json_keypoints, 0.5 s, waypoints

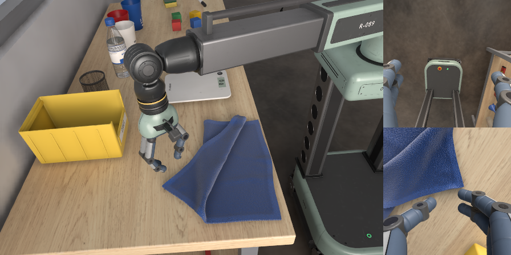R 325 -787 973, 8 5 -100, 57 -82 0, 31, tips 0 -24 146, 12 24 147, -12 24 147. L 586 -24 1100, 0 0 -100, 0 -100 0, 126, tips 0 75 145, 12 -74 147, -12 -74 147. Camera 790 -702 1486, -74 -4 -67, 3 100 -9
{"right": {"points": [316.4, -793.6, 1092.2, 310.9, -766.4, 972.8, 339.9, -808.1, 972.7], "thumb": [0.0, -24.4, 145.8], "index": [11.5, 23.6, 146.6], "middle": [-11.5, 23.6, 146.6]}, "left": {"points": [586.0, -24.4, 1220.0, 586.0, -97.3, 1099.9, 586.2, 48.8, 1100.1], "thumb": [0.0, 75.2, 145.4], "index": [11.5, -74.1, 146.5], "middle": [-11.5, -74.1, 146.5]}}

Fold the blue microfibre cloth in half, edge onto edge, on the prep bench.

{"right": {"points": [317.6, -794.1, 1097.7, 330.7, -763.5, 979.6, 317.9, -812.7, 976.5], "thumb": [0.0, -25.2, 145.6], "index": [11.5, 23.2, 146.6], "middle": [-11.5, 23.6, 146.4]}, "left": {"points": [585.9, -24.3, 1219.7, 586.0, -97.2, 1099.6, 586.1, 48.9, 1099.7]}}
